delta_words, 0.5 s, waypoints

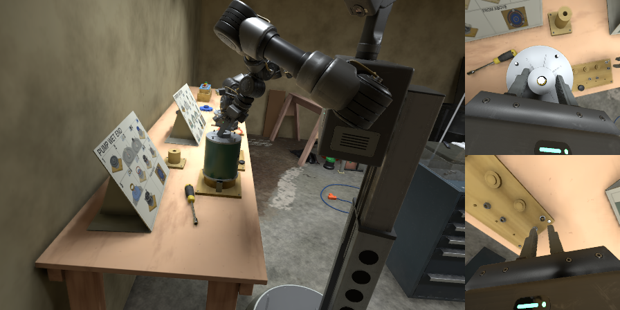R 14 524 1423, 0 100 0, -87 0 50, 22. L 2 351 1062, -42 89 17, 38 1 92, 52. Base. Camera 575, 4 39 92, 99 -10 0

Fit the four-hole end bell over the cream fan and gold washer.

R left 1 down 2 away 1 tipaway 0 L right 1 down 21 tipnear 1 tipright 1 close 11 B500500500
